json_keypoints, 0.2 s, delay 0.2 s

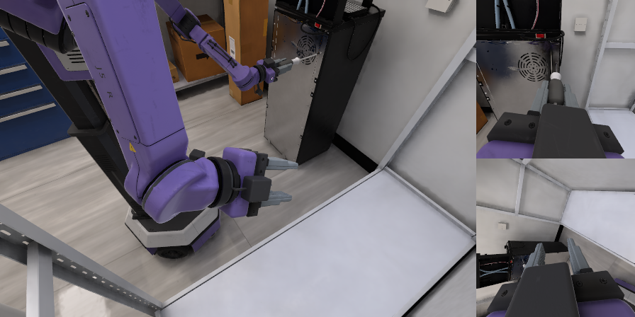R 440 -444 981, 81 31 -50, -21 -64 -74, 47. L 596 241 837, 89 46 -1, 45 -87 -17, 29. Base. Camera 354 -671 1312, 2 65 -76, 100 -6 -3
{"right": {"points": [343.5, -481.9, 1041.4, 447.3, -423.0, 1005.6, 433.1, -466.0, 956.3]}, "left": {"points": [489.7, 185.1, 838.6, 607.3, 219.0, 833.2, 584.9, 262.1, 841.5]}, "base": [0.0, 0.0, 0.000]}

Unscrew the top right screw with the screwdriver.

{"right": {"points": [343.4, -482.0, 1041.5, 447.2, -423.0, 1005.7, 433.0, -466.0, 956.4]}, "left": {"points": [492.7, 186.6, 838.0, 607.3, 226.4, 829.5, 590.7, 258.1, 846.6]}, "base": [0.0, 0.1, 0.000]}
